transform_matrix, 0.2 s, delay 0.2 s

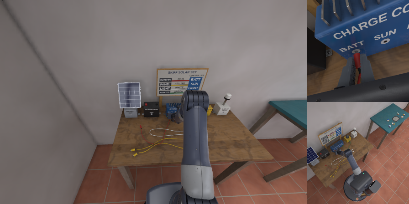R 696 -52 54, 76 5 -65, -2 -99 -11, 13. Base. Camera 27 149 754, 78 -4 -62, -5 -100 0
matrix: 0.648 -0.021 0.762 0.696 -0.094 -0.994 0.053 -0.052 0.756 -0.106 -0.646 0.054; gripper: 0.013
base: 0.000 0.000 0.000

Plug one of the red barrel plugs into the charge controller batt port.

matrix: 0.644 -0.021 0.764 0.707 -0.094 -0.994 0.052 -0.053 0.759 -0.105 -0.643 0.054; gripper: 0.000
